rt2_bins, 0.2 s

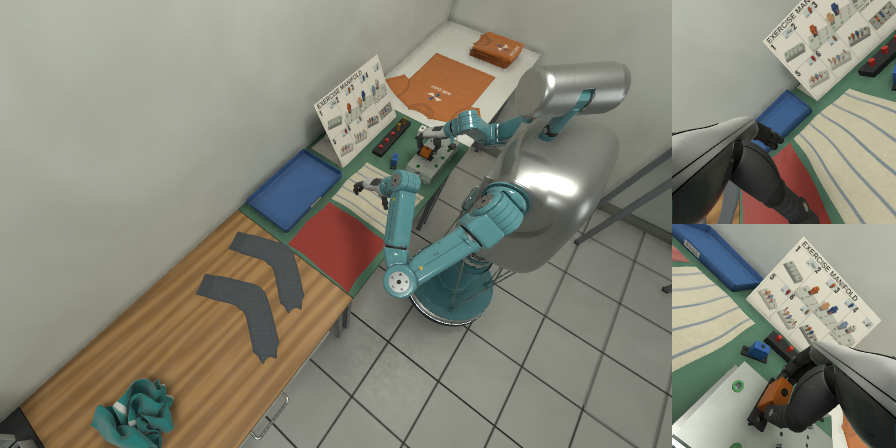R 402 -112 104, -1 0 -100, 100 -1 -1, 34, tips 15 21 124, 21 70 125, 4 71 125. L 425 259 158, 0 0 -100, -100 0 0, 96, tips 15 12 123, 21 -106 124, 4 -106 125. Base. Camera 141 807 1064, 31 -37 -87, -78 -62 -1

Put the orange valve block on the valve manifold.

0 128 128 125 128 128 128 204 128 128 128 128 128 128 128 128 128 128 128 128 128 128 128 0 128 128 128 128 128 128 128 128 128 128 128 128
